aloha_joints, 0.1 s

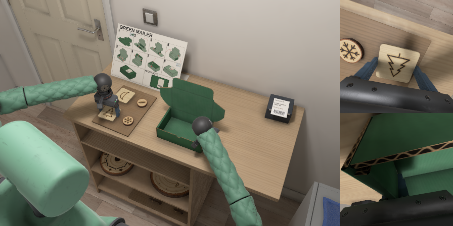R joints 39 31 -48 102 25 -84 47, 855 -148 905, 54 -1 -84, 1 100 -1, 9. L joints 64 56 -76 100 73 -83 45, 770 369 909, 1 0 -100, -5 100 0, 89. Torso joints 778. Base. Camera -116 -422 2172, 60 30 -75, 43 -90 -2
[1.109, 0.986, -1.334, 1.740, 1.283, -1.451, 0.791, 0.81, 0.688, 0.541, -0.831, 1.784, 0.436, -1.459, 0.825, 0.08, 0.778, 0.000, 0.000, 0.000]

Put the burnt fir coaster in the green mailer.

[1.117, 0.989, -1.328, 1.749, 1.290, -1.465, 0.793, 0.72, 0.687, 0.542, -0.833, 1.786, 0.428, -1.454, 0.827, 0.00, 0.778, 0.000, 0.000, 0.000]
